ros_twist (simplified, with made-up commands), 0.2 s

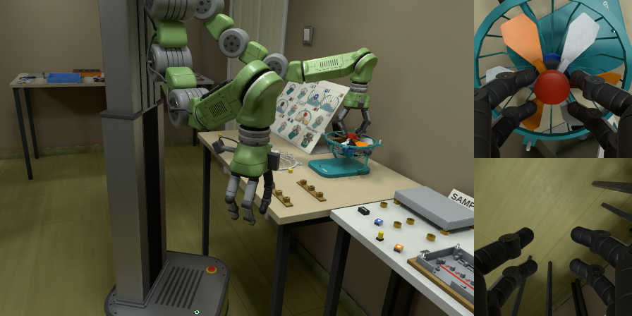R 352 -520 154, 0 0 -100, 34 94 0, 35, tips 19 -26 146, 18 25 147, -18 25 147, -18 -25 146. L 652 174 150, 0 0 -100, -100 0 0, 33, tips 19 24 147, 18 -25 147, -18 -25 146, -18 24 146. Base. Camera 409 -1166 516, -13 93 -36, 99 15 5

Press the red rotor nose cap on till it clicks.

right_twist: {linear: {x: 0.000, y: 0.000, z: 0.000}, angular: {x: 0.00, y: 0.00, z: 0.00}}
right_gripper: {position: 0.035}
right_thumb: {thumb_x: 0.000, thumb_y: 0.000, thumb_z: 0.000}
right_index: {index_x: 0.000, index_y: 0.000, index_z: 0.000}
right_middle: {middle_x: 0.000, middle_y: 0.000, middle_z: 0.000}
right_ring: {ring_x: 0.000, ring_y: 0.000, ring_z: 0.000}
left_twist: {linear: {x: 0.004, y: 0.000, z: 0.011}, angular: {x: 0.00, y: 0.00, z: 0.00}}
left_gripper: {position: 0.032}
left_thumb: {thumb_x: 0.000, thumb_y: 0.000, thumb_z: 0.000}
left_index: {index_x: 0.000, index_y: 0.000, index_z: 0.000}
left_middle: {middle_x: 0.000, middle_y: 0.000, middle_z: 0.000}
left_ring: {ring_x: 0.000, ring_y: 0.000, ring_z: 0.000}
cmd_vel: {linear: {x: 0.000, y: 0.000}, angular: {z: 0.00}}
